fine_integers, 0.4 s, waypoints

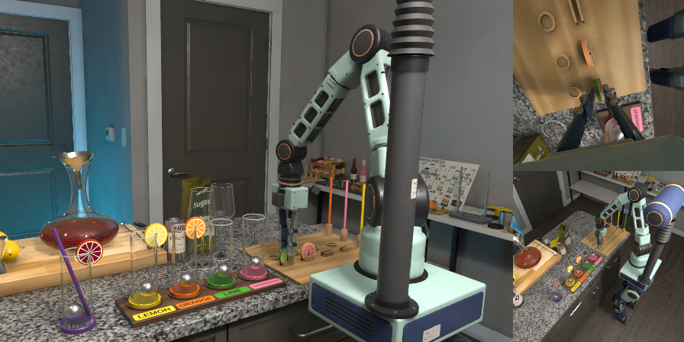R 409 -28 984, 1 0 -100, -100 1 -1, 22. Base. Camera -521 728 1397, 81 -56 -16, -57 -82 2
40862,-2770,98376,-22079,22226,-31,2197,0,0,0

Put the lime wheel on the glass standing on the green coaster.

40867,-2717,98382,-22083,22219,-37,801,-8,-2,0
